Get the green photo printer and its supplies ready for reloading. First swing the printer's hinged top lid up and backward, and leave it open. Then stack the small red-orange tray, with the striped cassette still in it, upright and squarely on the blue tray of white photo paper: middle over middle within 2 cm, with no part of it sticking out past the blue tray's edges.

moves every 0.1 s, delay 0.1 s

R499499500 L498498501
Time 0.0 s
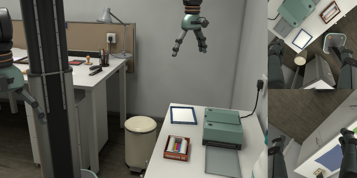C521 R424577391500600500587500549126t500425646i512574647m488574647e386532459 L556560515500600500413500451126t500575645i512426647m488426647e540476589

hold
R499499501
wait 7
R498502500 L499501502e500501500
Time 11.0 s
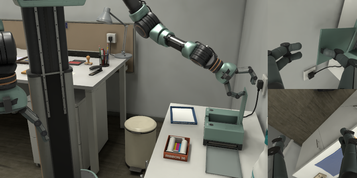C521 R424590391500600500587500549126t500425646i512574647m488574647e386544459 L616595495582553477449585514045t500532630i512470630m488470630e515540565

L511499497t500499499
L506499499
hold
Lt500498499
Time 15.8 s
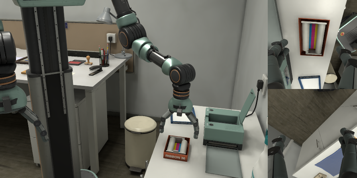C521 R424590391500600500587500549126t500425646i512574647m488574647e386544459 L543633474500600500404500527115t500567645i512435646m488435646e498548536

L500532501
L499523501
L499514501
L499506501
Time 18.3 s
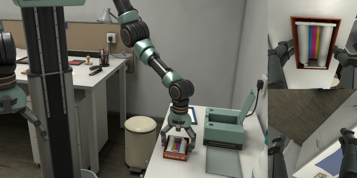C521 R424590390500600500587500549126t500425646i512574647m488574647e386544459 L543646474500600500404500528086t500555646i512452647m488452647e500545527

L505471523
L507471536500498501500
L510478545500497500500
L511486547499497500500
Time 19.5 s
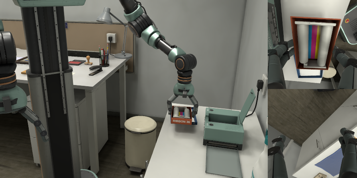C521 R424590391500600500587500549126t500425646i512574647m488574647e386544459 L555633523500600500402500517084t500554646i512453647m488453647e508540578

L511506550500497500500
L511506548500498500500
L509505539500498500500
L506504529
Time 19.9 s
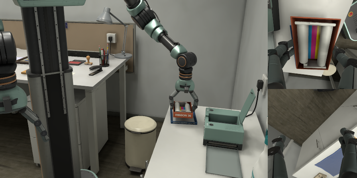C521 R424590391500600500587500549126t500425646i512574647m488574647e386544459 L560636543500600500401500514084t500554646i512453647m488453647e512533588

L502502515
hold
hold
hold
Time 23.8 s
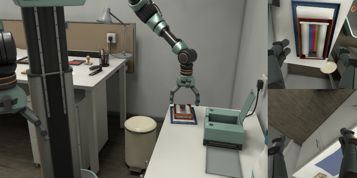C521 R424590391500600500587500549126t500425646i512574647m488574647e386544459 L563632555500600500401500512108t500563645i512438647m488438647e514527594

L490456498
L490466498
L491477498
hold
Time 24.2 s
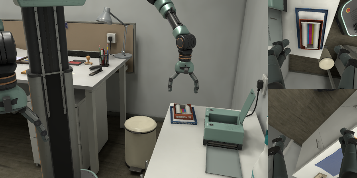C521 R424590391500600500587500549126t500425646i512574647m488574647e386544459 L560616554500600500401500512108t500563645i512438647m488438647e526504602

hold
hold
hold
L499498501
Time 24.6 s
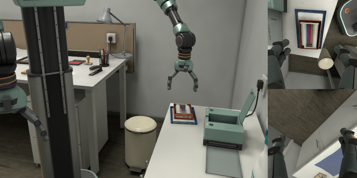C521 R424590391500600500587500549126t500425646i512574647m488574647e386544459 L559615554500600500401500512108t500563645i512438647m488438647e529499601

hold
hold
hold
hold
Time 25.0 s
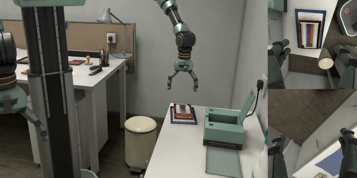C521 R424590391500600500587500549126t500425646i512574647m488574647e386544459 L560615554500600500401500512108t500563645i512438647m488438647e529499601

hold
hold
hold
hold
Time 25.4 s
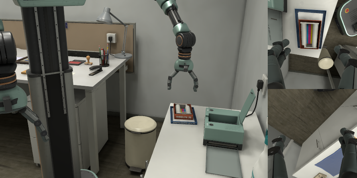C521 R424590391500600500587500549126t500425646i512574647m488574647e386544459 L560615554500600500401500512108t500563645i512438647m488438647e529499601

hold
hold
hold
hold
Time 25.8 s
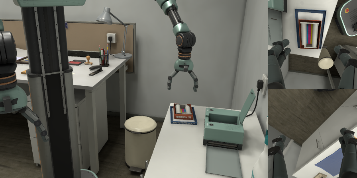C521 R424590391500600500587500549126t500425646i512574647m488574647e386544459 L560615554500600500401500512108t500563645i512438647m488438647e529499601

done
